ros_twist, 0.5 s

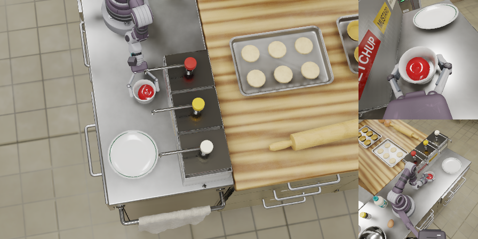R 311 79 31, 85 22 -48, 26 -97 0, 77. Camera 932 149 1717, -30 3 -95, -2 100 3

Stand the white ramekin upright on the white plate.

twist: {linear: {x: 0.191, y: -0.044, z: 0.053}, angular: {x: 0.00, y: -0.01, z: -0.22}}
gripper: {position: 0.067}
